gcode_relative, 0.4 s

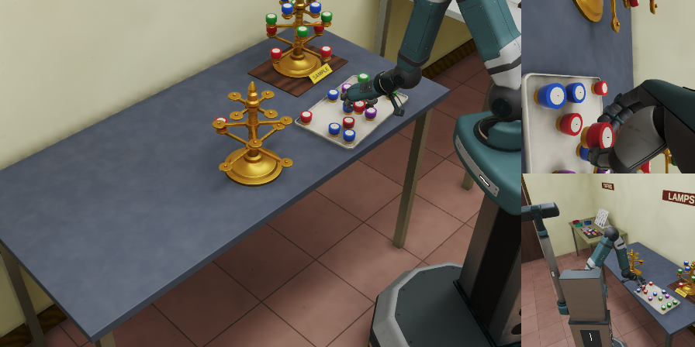R 271 -388 103, -22 -50 -84, 92 -39 0, 30, tips 15 24 124, 24 69 125, 6 69 125. Base. Camera 939 1097 1240, -18 -73 -66, -97 24 0

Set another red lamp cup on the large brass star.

G91 G1 X78.2 Y58.2 Z9.3 A0.2 B0.0 C12.3 S15.5
